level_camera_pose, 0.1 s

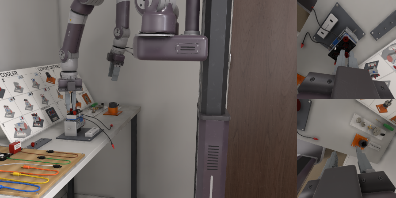R -177 174 1505, -22 96 15, -37 -22 90, 52. L -328 279 1252, 0 100 0, -93 0 -37, 12. Base. Camera 1159, 0 19 98, 100 -1 0
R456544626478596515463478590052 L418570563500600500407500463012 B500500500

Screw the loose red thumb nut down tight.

L418570563500600500400500506007
